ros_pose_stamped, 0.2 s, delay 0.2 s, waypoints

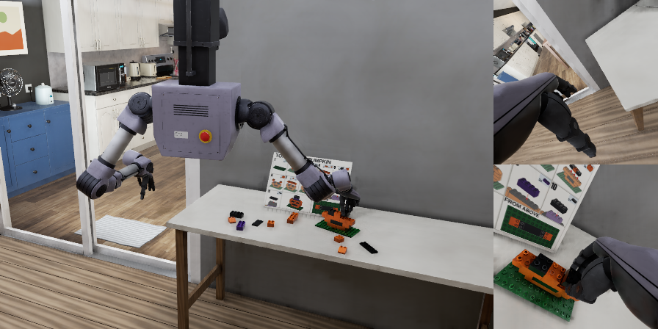R 439 -584 99, 2 1 -100, 87 -49 1, 25, tips 15 26 124, 22 66 126, 5 66 125, -12 43 56, -28 40 51. L 330 350 147, 0 0 -100, -100 0 0, 96, tips 15 12 123, 26 -105 124, 5 -106 125, -16 -106 122, -40 -102 103. Base. Camera -1572 -456 929, 94 16 -30, 18 -98 2
right_pose: {position: {x: 0.4389, y: -0.5841, z: 0.0986}, orientation: {x: -0.863, y: -0.505, z: -0.009, w: 0.001}}
right_gripper: {position: 0.0254}
right_thumb: {thumb_x: 0.0150, thumb_y: 0.0255, thumb_z: 0.1240}
right_index: {index_x: 0.0221, index_y: 0.0658, index_z: 0.1258}
right_middle: {middle_x: 0.0050, middle_y: 0.0661, middle_z: 0.1251}
right_ring: {ring_x: -0.0118, ring_y: 0.0433, ring_z: 0.0560}
right_little: {little_x: -0.0278, little_y: 0.0405, little_z: 0.0506}
left_pose: {position: {x: 0.3301, y: 0.3495, z: 0.1472}, orientation: {x: -0.707, y: 0.707, z: 0.000, w: 0.000}}
left_gripper: {position: 0.0960}
left_thumb: {thumb_x: 0.0150, thumb_y: 0.0120, thumb_z: 0.1231}
left_index: {index_x: 0.0259, index_y: -0.1054, index_z: 0.1244}
left_middle: {middle_x: 0.0050, middle_y: -0.1062, middle_z: 0.1253}
left_ring: {ring_x: -0.0161, ring_y: -0.1064, ring_z: 0.1217}
left_little: {little_x: -0.0397, little_y: -0.1020, little_z: 0.1032}
base: {forward: 0.0000, left: 0.0000, turn_left: 0.000}

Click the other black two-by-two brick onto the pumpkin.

right_pose: {position: {x: 0.4400, y: -0.5812, z: 0.0885}, orientation: {x: -0.863, y: -0.505, z: -0.011, w: 0.001}}
right_gripper: {position: 0.0111}
right_thumb: {thumb_x: 0.0190, thumb_y: 0.0586, thumb_z: 0.1114}
right_index: {index_x: 0.0201, index_y: 0.0469, index_z: 0.1195}
right_middle: {middle_x: 0.0050, middle_y: 0.0511, middle_z: 0.1191}
right_ring: {ring_x: -0.0117, ring_y: 0.0429, ring_z: 0.0560}
right_little: {little_x: -0.0275, little_y: 0.0401, little_z: 0.0509}
left_pose: {position: {x: 0.3300, y: 0.3496, z: 0.1482}, orientation: {x: -0.708, y: 0.707, z: 0.000, w: 0.000}}
left_thumb: {thumb_x: 0.0150, thumb_y: 0.0119, thumb_z: 0.1231}
base: {forward: -0.0001, left: -0.0006, turn_left: 0.000}
